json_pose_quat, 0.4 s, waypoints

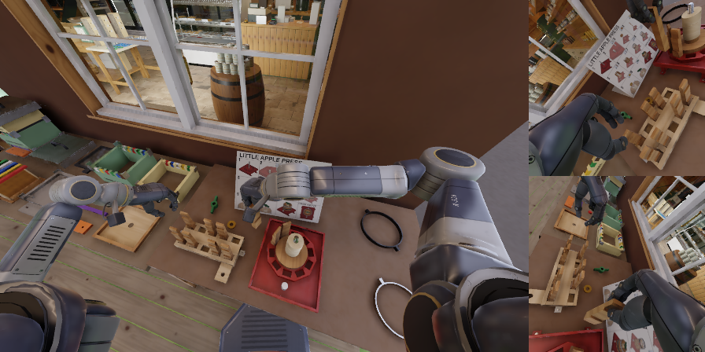R 402 26 311, 0 0 -100, 71 71 0, 5, tips 15 36 125, 24 55 126, 7 56 125, -10 42 56, -22 42 51. L 418 320 273, -1 0 -100, -71 71 0, 21, tips 15 -28 124, 24 -65 125, 6 -65 125, -10 -41 66, -21 -39 59. Base. Camera 111 -1 800, 65 -2 -76, -2 -100 0
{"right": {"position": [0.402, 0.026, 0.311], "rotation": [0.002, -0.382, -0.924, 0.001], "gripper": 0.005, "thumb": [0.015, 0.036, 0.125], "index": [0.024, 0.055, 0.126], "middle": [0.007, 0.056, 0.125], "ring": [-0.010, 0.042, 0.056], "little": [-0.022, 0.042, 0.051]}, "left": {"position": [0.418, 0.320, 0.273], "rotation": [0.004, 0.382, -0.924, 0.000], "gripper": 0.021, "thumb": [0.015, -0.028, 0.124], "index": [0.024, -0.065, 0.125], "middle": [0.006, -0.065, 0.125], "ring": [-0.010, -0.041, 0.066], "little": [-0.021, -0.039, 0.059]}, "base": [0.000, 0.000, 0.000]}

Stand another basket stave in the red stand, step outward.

{"right": {"position": [0.401, -0.014, 0.350], "rotation": [0.006, -0.136, -0.991, -0.004], "gripper": 0.000, "thumb": [0.018, 0.055, 0.118], "index": [0.022, 0.044, 0.122], "middle": [0.006, 0.048, 0.121], "ring": [-0.010, 0.043, 0.056], "little": [-0.021, 0.041, 0.051]}, "left": {"gripper": 0.022, "index": [0.024, -0.066, 0.125], "ring": [-0.010, -0.040, 0.065], "little": [-0.021, -0.039, 0.060]}}
